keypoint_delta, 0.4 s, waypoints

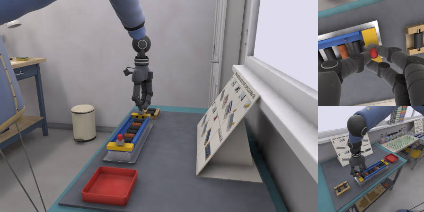R -70 331 1054, 0 100 0, 44 0 90, 0, tips 0 -10 175, 15 18 178, -15 1 174. Base. Camera 442, 0 30 95, 100 -1 0

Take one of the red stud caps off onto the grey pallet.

R514483506500500501501500500t500515493i500482493m500495497 B500500500
